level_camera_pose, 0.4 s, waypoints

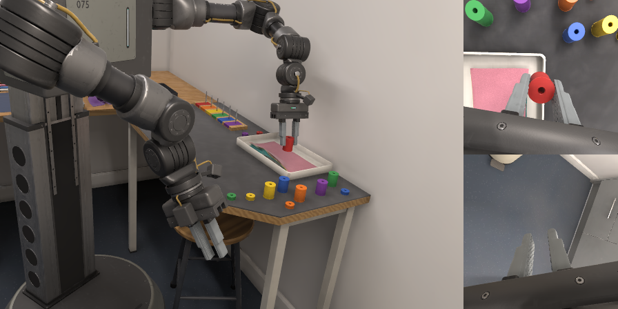R 15 472 623, 48 85 -22, 77 -53 -35, 21. L 225 444 1170, 9 97 -24, -94 0 -34, 30. Base. Camera 563, 4 40 92, 100 -10 0
R504618406548585478577447465021 L556611542509597476406500466030 B500500500

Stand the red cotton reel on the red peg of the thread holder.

L538607578514597478415500448022
